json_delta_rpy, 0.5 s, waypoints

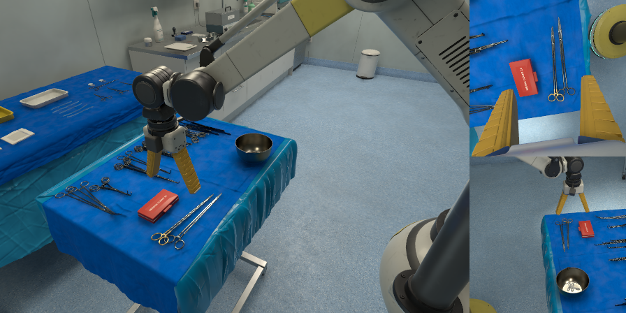R 423 532 121, 0 0 -100, -70 -71 0, 111. Camera -172 519 599, 80 -20 -57, -26 -97 -1

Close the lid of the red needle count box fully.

{"done": true}
